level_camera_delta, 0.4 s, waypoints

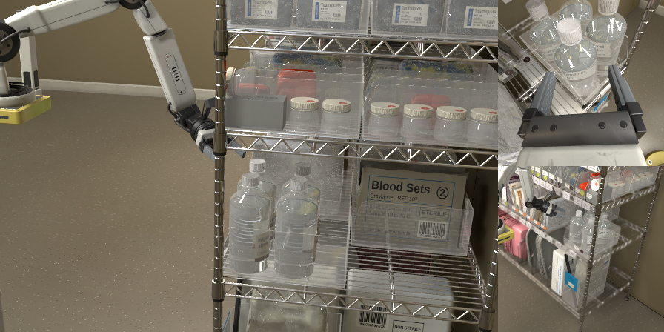R -37 491 1480, 59 32 -74, -78 -1 -62, 68. Camera 708, 1 33 94, 100 -3 0

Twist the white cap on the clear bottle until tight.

R481500506506492505500
